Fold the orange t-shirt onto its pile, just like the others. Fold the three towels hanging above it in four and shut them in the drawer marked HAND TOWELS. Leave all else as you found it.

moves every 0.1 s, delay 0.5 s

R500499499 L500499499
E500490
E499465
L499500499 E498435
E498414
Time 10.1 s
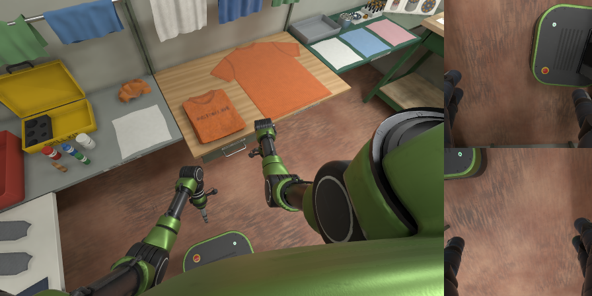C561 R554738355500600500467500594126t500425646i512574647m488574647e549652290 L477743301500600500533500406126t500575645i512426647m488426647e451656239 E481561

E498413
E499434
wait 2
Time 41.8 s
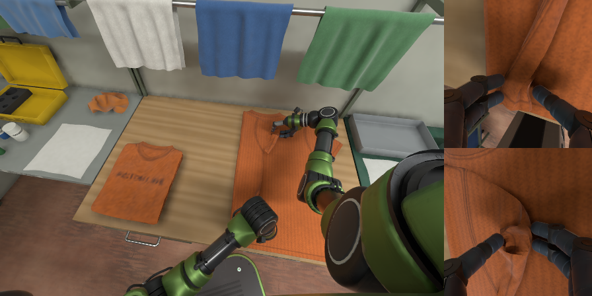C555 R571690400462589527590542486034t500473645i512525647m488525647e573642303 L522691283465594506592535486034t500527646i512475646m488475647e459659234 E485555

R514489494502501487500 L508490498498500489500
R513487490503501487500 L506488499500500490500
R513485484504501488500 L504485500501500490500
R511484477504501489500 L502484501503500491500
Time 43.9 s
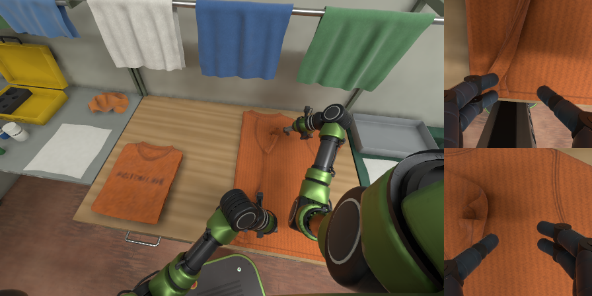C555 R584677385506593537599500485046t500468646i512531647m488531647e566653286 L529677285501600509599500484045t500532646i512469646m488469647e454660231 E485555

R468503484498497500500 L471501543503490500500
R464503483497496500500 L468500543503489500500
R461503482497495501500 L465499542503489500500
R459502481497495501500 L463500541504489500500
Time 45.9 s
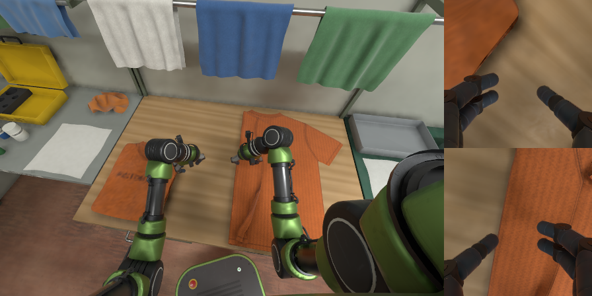C555 R524680350496597523599500517046t500468646i512531647m488531647e551660261 L466677347491597522591499542045t500532646i512469646m488469647e448657248 E485555

R470496450498487499500 L457499504502493502500
R473496449497487499500 L465499503501494502500
R477496449497487500500 L476499501501496502500
R480496451497487500500 L484499500501497501500
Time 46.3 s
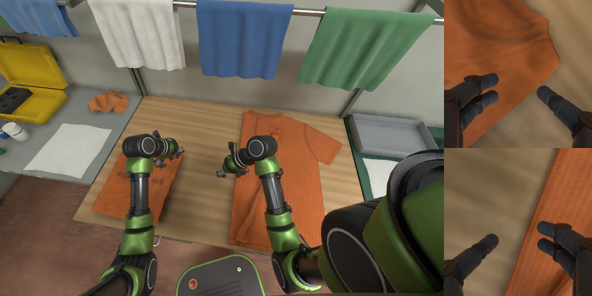C555 R510679335493598520595501530046t500468646i512531647m488531647e552660254 L445677353486596523585499553045t500532646i512469646m488469647e444656251 E485555

R484496455498488500500
R488496460498489499500 L497499499
R492497467498492499500
R494497474498493499500
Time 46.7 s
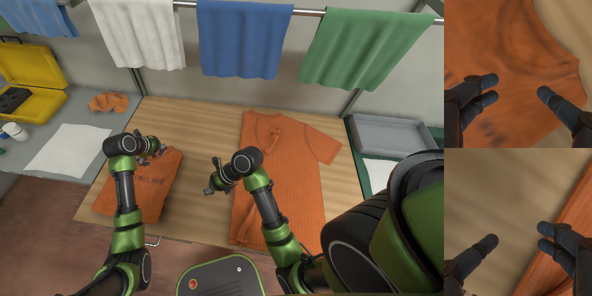C555 R499678318492598516590500544046t500468646i512531647m488531647e555660248 L428677355482595524579499561045t500532646i512469646m488469647e440656252 E485555

R496498482
R498499488499497500500
hold
R500499497
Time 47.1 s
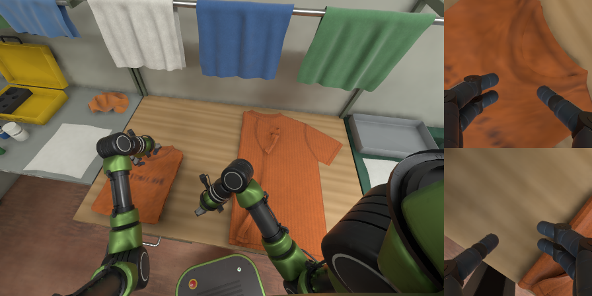C555 R492677302491599513582500557046t500468646i512531647m488531647e559660244 L424677356481595524578499563045t500532646i512469646m488469647e439656253 E485555

hold
hold
hold
hold
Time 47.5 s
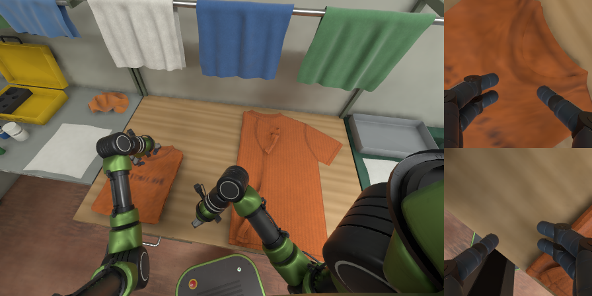C555 R491676295492599511578500562046t500468646i512531647m488531647e562659243 L424677356481595524578499563045t500532646i512469646m488469647e439656253 E485555

hold
R501500499 L501499499
L502499499
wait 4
B500497495
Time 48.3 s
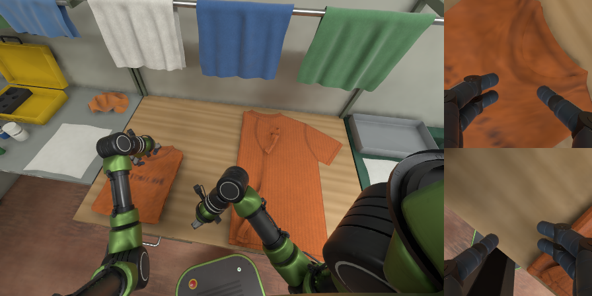C555 R491676294491599510578500563046t500468646i512531647m488531647e562659243 L424677356481595524578499563045t500532646i512469646m488469647e439656253 E485555

B500493485
B501488473
R503500500 B501483463
B500478454
B500474445
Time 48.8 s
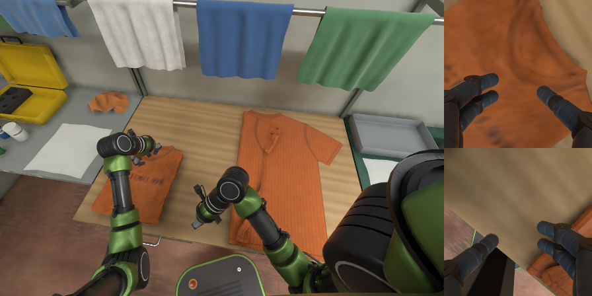C555 R491676294491599510578500563046t500468646i512531647m488531647e562659243 L424677356481595524578499563045t500532646i512469646m488469647e439656253 E485555

B500471437
B499468430
B499466426
B499465423
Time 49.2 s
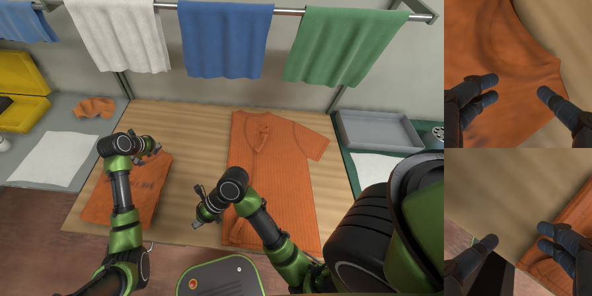C555 R491676294492599510578500563046t500468646i512531647m488531647e563659243 L425677356481595524578499563045t500532646i512469646m488469647e440656253 E485555

B499464421
B499463420
B500464422
B500466425
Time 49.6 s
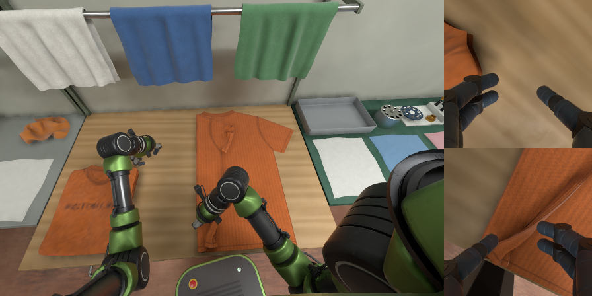C555 R491676294492599510578500563046t500468646i512531647m488531647e562659242 L425677355481595524578499563045t500532646i512469646m488469647e440656252 E485555

B499468429
L499499499 B499470435
B500474443
B500478451
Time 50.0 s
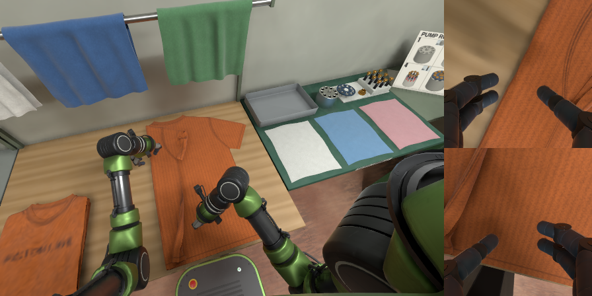C555 R491676294491599510578500563046t500468646i512531647m488531647e562659242 L425677355481595524578500563045t500532646i512469646m488469647e439656252 E485555

B500482461
B500487471
B501492482
B500496492
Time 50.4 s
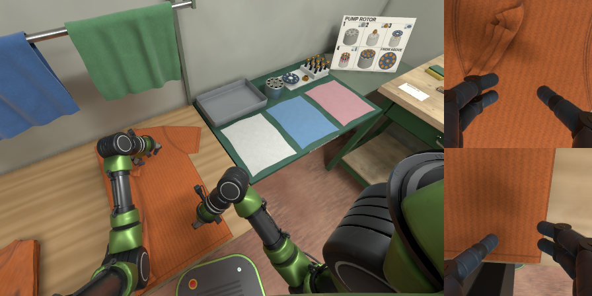C555 R491676294491599510578500563046t500468646i512531647m488531647e564659241 L424677355481595524578500563045t500532646i512469646m488469647e441656254 E485555

hold
hold
hold
hold
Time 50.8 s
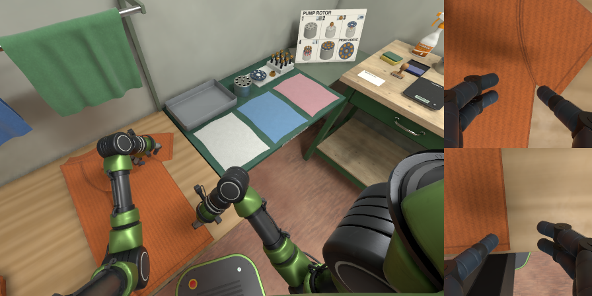C555 R490676294491599510578501563046t500468646i512531647m488531647e562659242 L424677356481595524578500563045t500532646i512469646m488469647e439656253 E485555

hold
E502500
E518500
E548500
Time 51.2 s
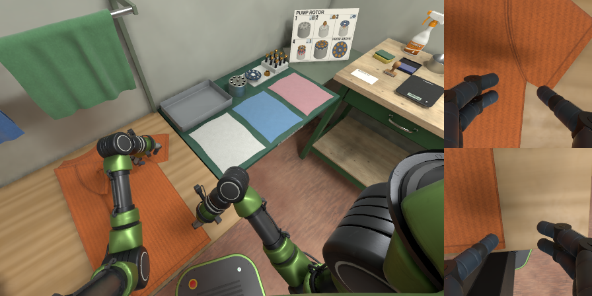C555 R491676294491599510578500563046t500468646i512531647m488531647e562659243 L424677356481595524578500563045t500532646i512469646m488469647e439656253 E485555

E582500
E608500
E616500
E605500
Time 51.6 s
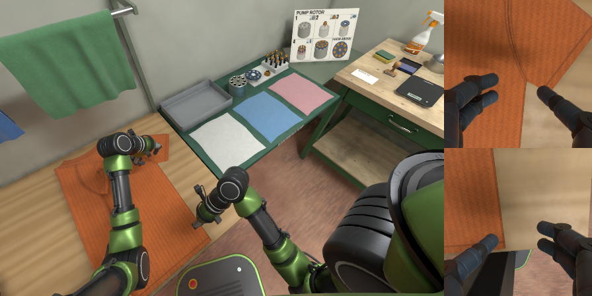C555 R491676294491599510578500563046t500468646i512531647m488531647e562659242 L425677356481595524578500563045t500532646i512469646m488469647e439656253 E485555

E576500
hold
hold
hold
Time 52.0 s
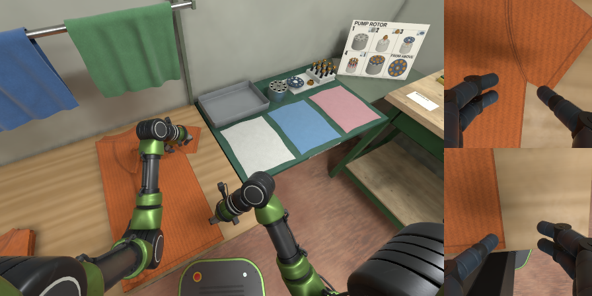C555 R510676294495599512592500539046t500468646i512531647m488531647e564659225 L464677372489595529592499539045t500532646i512469646m488469647e449656269 E501555

hold
hold
hold
hold
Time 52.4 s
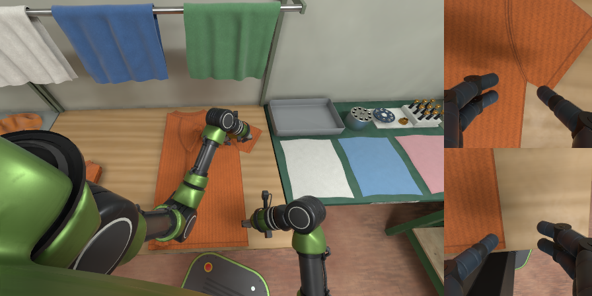C555 R533676287499599513600500504046t500468646i512531647m488531647e559659203 L517677376499595531600499504045t500532646i512469646m488469647e467656285 E522555

R499500499t500502500i500498500m500498500 L501500501t500498499i500501500m500501500
R497501499t500507499i500494499m500494499 L504501504499500500500t500493498i500504499m500505499
R495504498499500500500t500503499i500498499m500498499 L508503509t500498500i500501500m500502500
R493506498498500500500t500508498i500493499m500494499 L512504513498500501500t500494499i500505499m500505499
R490508497497500500500t500499500i500501500m500501500 L517506518497500501500t500502501i500501501m500500501
R489509497497500500500t500498501 L520508522496500501500
R488510497497500500500 L522509524496500500500
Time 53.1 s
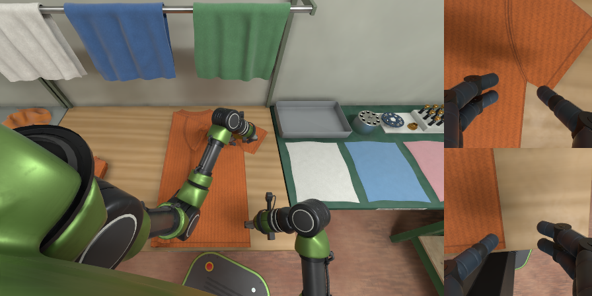C555 R535676286500599513600500500046t500468646i512531647m488531647e558659201 L523677376500595531600499500045t500532646i512469646m488469647e469656287 E524555

R487510497497500500500 L522509525496500500500t500501500
R487510496497499500500 L522509524496500501500
R487510496497499500500 L522508524496500501500m500500499
R487510497497500500500 L522509524496500501500
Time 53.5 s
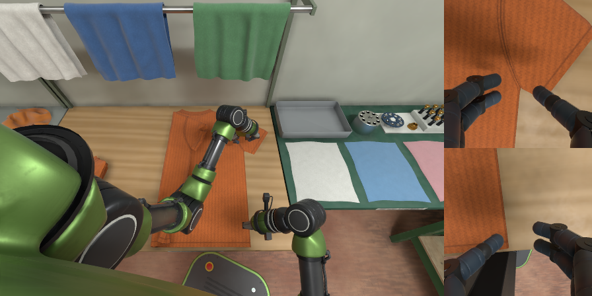C555 R533678286500599511600500500034t500475644i512525646m488526646e559659201 L527679380500596528600500500036t500526645i512473646m488473646e472653292 E524555

R487510497497500500500 L522509525496500500500
R487510497497500500500 L522509525496500500500
R487510497497500500500 L522508524496499500500
R488509497 L519507521496499501500
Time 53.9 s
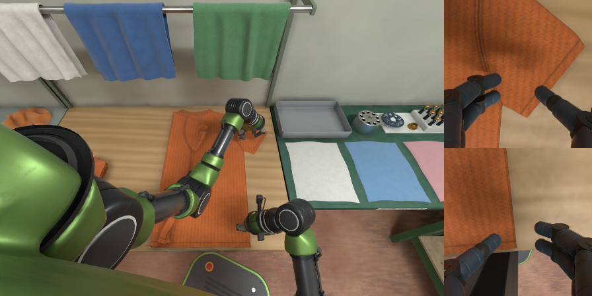C555 R529682285500600508600500500039t500471646i512528646m488528646e560659202 L534682388499597523600501500040t500529646i512472647m488472647e478647302 E524555

R490507497498500501500 L516506518
R493505498 L512504513498500500500
R495503498 L508502508
R497501499499500500500
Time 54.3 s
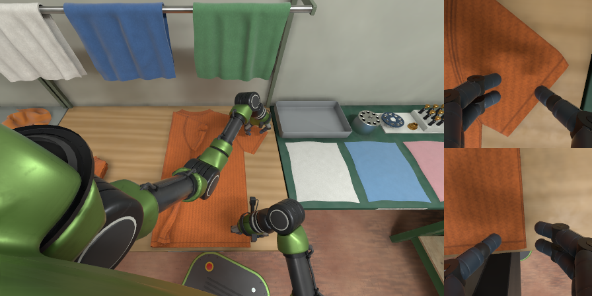C555 R524686284501600503600499500039t500471646i512528646m488528646e560659203 L542686398497599517600503500040t500529645i512472647m488472646e485638313 E524555

hold
hold
R500500499
hold
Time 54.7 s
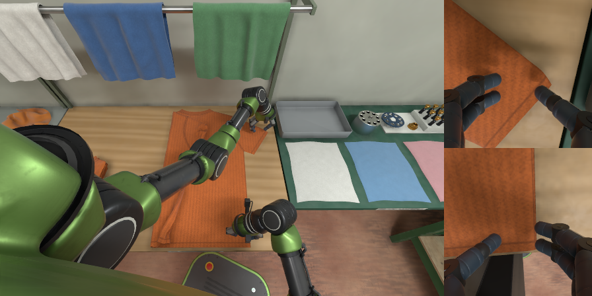C555 R520689283500600501600500500039t500471646i512528646m488528646e561660203 L549689405496599513600504501040t500529645i512472647m488472646e491627322 E524555

R500501499
R500504499 L499503498
R500507499501500500500 L499507498
R499509499 L499510497
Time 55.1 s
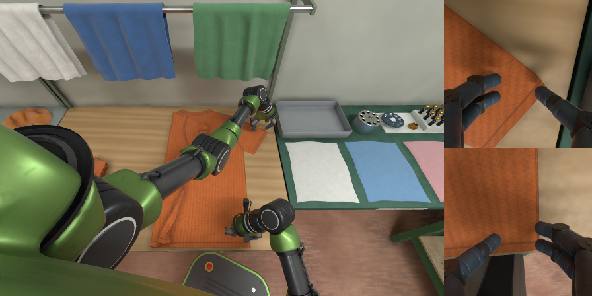C555 R520689283500600500600500500039t500471646i512528646m488528646e561660204 L550689406497599512600503501040t500529645i512472647m488472646e492625324 E524555

R499510499 L499510497500501500500
R499508499 L500508498
R500505499 L500505499
R500503499 L500503499
R500503499 L499503499
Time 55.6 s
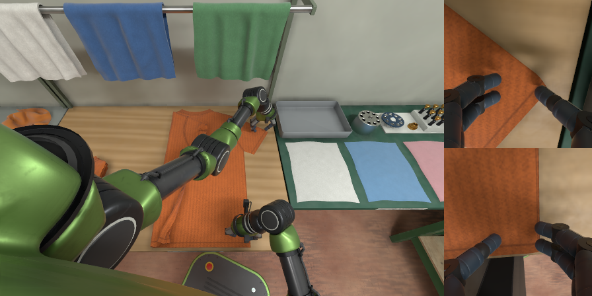C555 R520691283500600500600500500039t500471646i512528646m488528646e561659203 L550691406497599512600503501040t500529645i512472647m488472646e492625324 E524555

R500503499
R500503499
Lt500501501m500501501
R500502499
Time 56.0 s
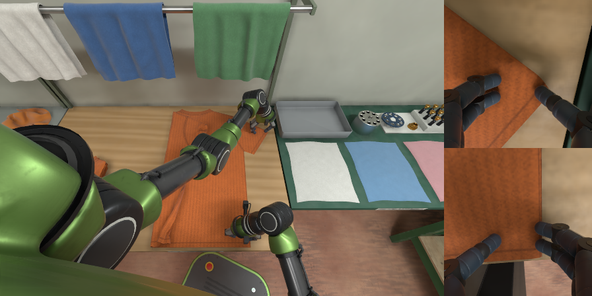C555 R520694283500600500600500500039t500471646i512528646m488528646e561659202 L550694406497599512600503500039t500528645i512472647m488472646e492625324 E524555

hold
Lm500501500
Ri500500501m500500501 L499503499
Lt500502501
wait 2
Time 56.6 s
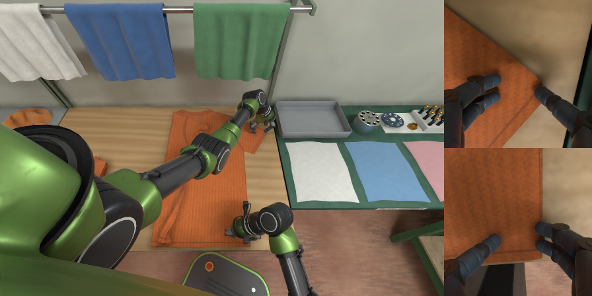C555 R520694283499600501600501500039t500471645i512528646m488528646e561659202 L550694406497599512600503500039t500528646i512472647m488472647e492625325 E524555

Lt500502500
Ri500499500m500499500 Lt500499500i500501500m500501500
R499502499t500504499i500496499m500496499 L498503499t500495499i500504499m500504499
R498502499t500509498i500492498m500493498 L497502499t500491498i500507498m500507498
R497502499t500516495i500487497m500488497 L496502499t500485496i500511497m500511497
R497501499t500522492i500483495m500483495 L496502499t500481493i500515496m500516496
R497501499t500518493i500485496m500485496 L497501499t500484494i500514496m500515496
R497500499t500511497 L497501498t500490497i500510498m500511498
R497501499t500502501i500496500m500496500 L497500498t500497501i500504500m500506500
R497501499t500499502i500499501m500499501 L497500499t500502503i500500502m500501502
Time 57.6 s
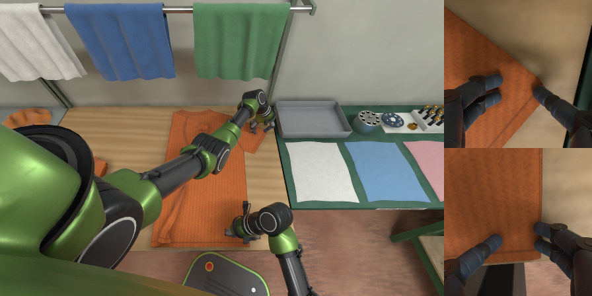C555 R520694283500600501600500500033t500474645i512525646m488525646e561659202 L549694407497599512600503500033t500525645i512475646m488474646e492625325 E524555

R497502499t500497503m500500502 L497501499t500503503i500499502m500499502
R497503500i500500501 L497502499t500503503
R497503500 L496503499t500503502i500499501m500497502
R497502500t500501500i500498500m500498500 Lt500501502i500500501m500498502
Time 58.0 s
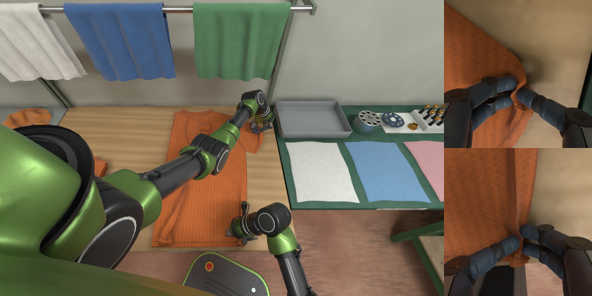C555 R519695282500600500600500500000t500493639i512510642m488510642e561659202 L548695406497599512600503500000t500506639i512490642m488489642e492625324 E524555

R497502499t500504499i500496499m500496499 L496503499t500500501m500499502
R497502499t500506498i500494499m500495499 L496503499t500498500i500502500m500500501
R497503499t500511495i500490497m500490497 L495503499t500493497i500506498m500504499
R497502499t500513494i500488496m500489496 L495503499t500492496i500508497m500505499
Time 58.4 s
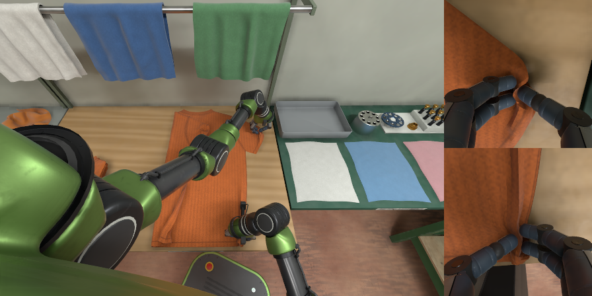C555 R518695283500600501600500500002t500491641i512510643m488510644e561659203 L548695406497599512600503500001t500508642i512490644m488491643e491626324 E524555

R497502499t500515493i500487495m500487495 L495503499t500490496i500509497m500507498
R496502499i500486495 L495502499t500488494i500510496m500508497
Rt500515492m500487495 Lt500484491i500513494m500511495
R497503500i500486494 L496503499t500483491i500513494m500512495
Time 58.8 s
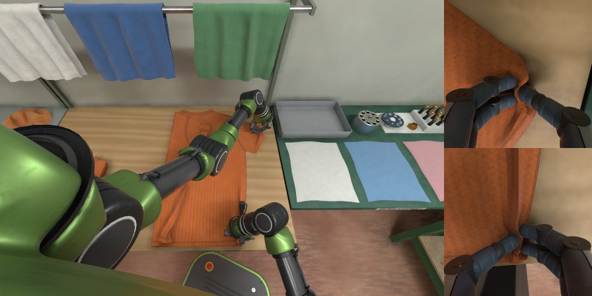C555 R517695283500600501600500500000t500493641i512509644m488509644e561659203 L547695407497599512600503500000t500508643i512490645m488492644e491626324 E524555

Rt500516492m500486494
R498502499i500486494 L497502499
R499502499 Li500513494
L497503499
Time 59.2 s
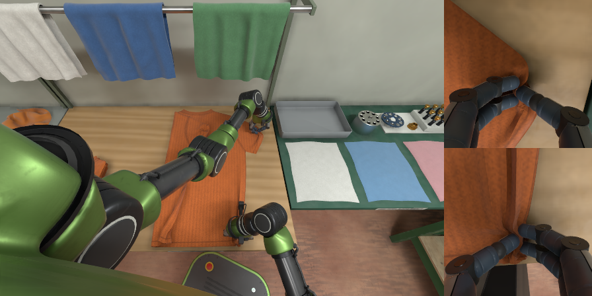C555 R516695283500600501600500500000t500493642i512509644m488508644e562659203 L546695406497599512600503500000t500506642i512493644m488494643e490627324 E524555

hold
hold
Rt500516491
hold
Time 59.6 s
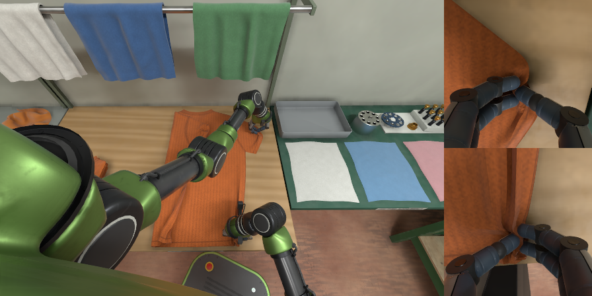C555 R515695283500600501600500500000t500493642i512508644m488508644e562660204 L545695406497599512600503500000t500505642i512494644m488495643e490627324 E524555

hold
L497501499501500501500
R499501499 L496499499502500501500
R499500499 L495495499504500500500
R499499499 L494490498506500500500
R498497499 L492484498509500500500m500512495
R498495499 L490480498512500500500
R497493499 L487476498514500499500
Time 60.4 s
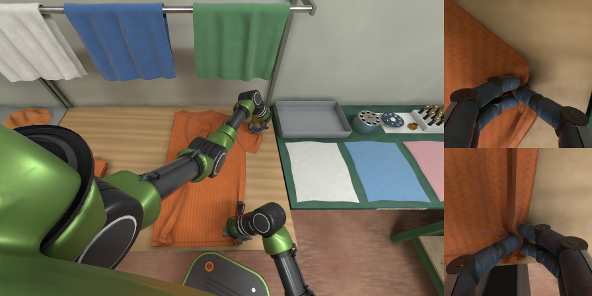C555 R515695283500600501600500500000t500494642i512508644m488508644e562660204 L545695406496599513600504500000t500505642i512494644m488495643e489628323 E524555

R497492499 L484474497515500499500
R496491500499499500500 L481472497516500499500
R496491500 L478471497516500499500
R496492499 L476472498515500499500
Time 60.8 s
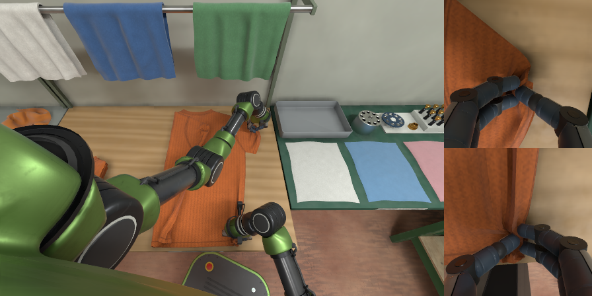C555 R515694282500600500600500500000t500493642i512508644m488508644e562659203 L543691406496598521600504500000t500505642i512494644m488495643e487633319 E524555

R495492499 L475475498513500499500i500514494
R495493499 L475478498511500499500
R495493500500500499500 L473480498509500498500t500483491
R495494499500500498500 L471482499508500497500m500513494
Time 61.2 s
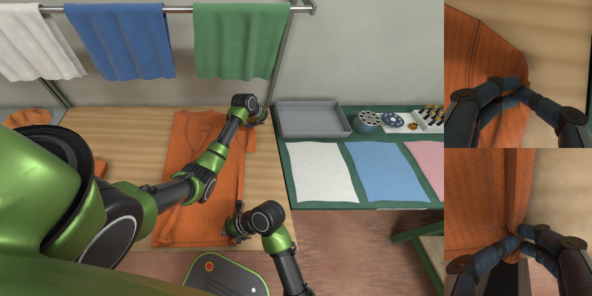C555 R514692283500600500600500501000t500493642i512508644m488508644e561660205 L537682406498592539600502501000t500505642i512494644m488495644e482642309 E524555

R494494499500500496500 L469482499508500496500i500514493
R493494499500500495500 L467484499507499495500t500483490
R492494499500500494500 L466485498506499495500
R492495499501500494500 L465487498505499494500
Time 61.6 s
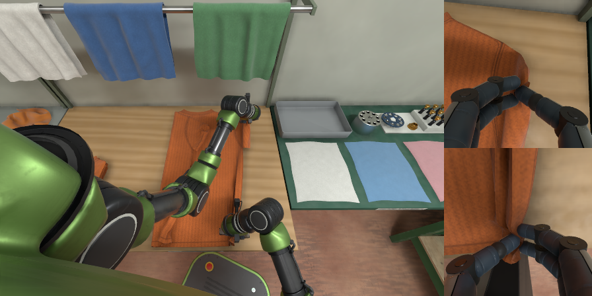C555 R512689283500600500600500501000t500493642i512508644m488508644e561660207 L528673406499585553600500501000t500505642i512494644m488495644e476648302 E524555

R493497499500500493500 L465490498504500494500
R494498499500500493500 L465493499503500494500
R493499499500500494500 L466497499501500494500
R493500498500500494500 L465500499499500493500
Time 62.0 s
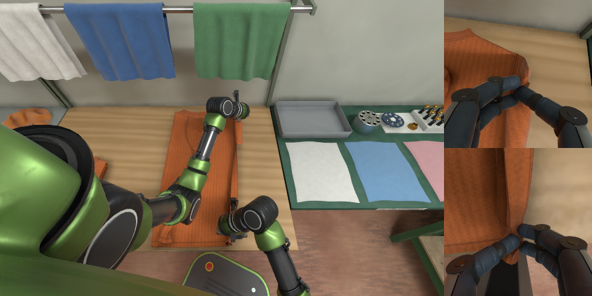C555 R511687283504600499600496501000t500493642i512508644m488508644e560660209 L519667406503580560600496501000t500505642i512494645m488495644e470652296 E524555

R493500499500500493500m500486494 L465503499498500492500
R493500499500500493500 L465505500496501492500
R493501499500500493500 L465507500495501492500
R494502499501500493500i500486493 L466509500494501492500
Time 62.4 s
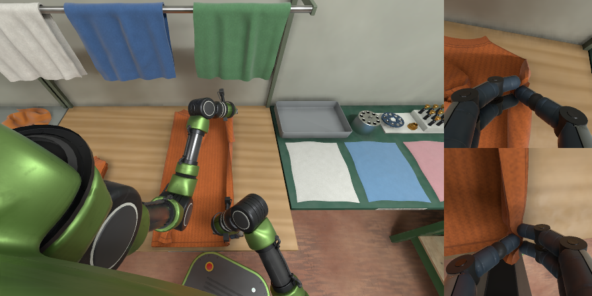C555 R508686283513599500599487501000t500494642i512508644m488508644e559660213 L505663406509576564599487501000t500505642i512494645m488495644e465654292 E524555

R494502499501500493500 L467510499494501492500
R494502498500500494500 L469511499493502492500
R494503498500500494500 L471512499493503492500
R495503499500500495500 L472514500492503493500
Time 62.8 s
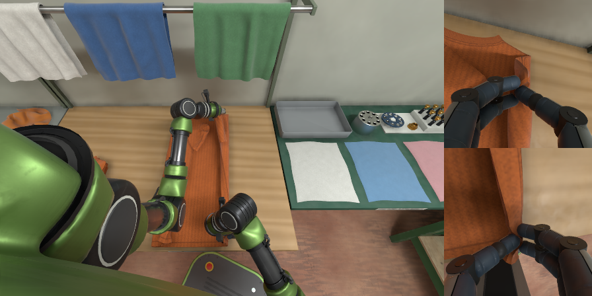C555 R506686283522598500598478501000t500494642i512508644m488507644e557660217 L493665406517577561597478501000t500505642i512494645m488495644e460655290 E524555

R495505499500500495500 L474518500491504493500
R496506499500500495500 L475521500490504493500
R496506499500500495500 L477524500489505494500
R496507499500500496500 L478526500489505494500
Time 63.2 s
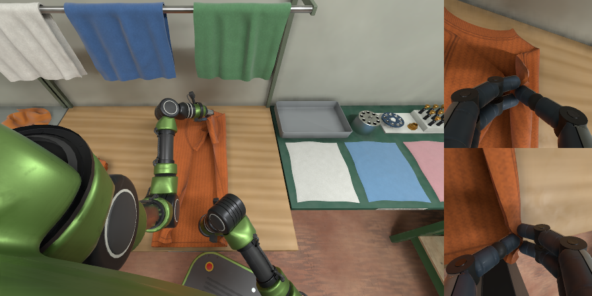C555 R504687283530595500595470501000t500494642i512507644m488508644e554660220 L481669405526580555595468501000t500505642i512494645m488495644e455655292 E524555

R497507499500500496500 L481527500489505495500
R498507498 L484525500489505495500
R498506498501500497500 L487522499490505496500
R498505499 L490518499492504497500
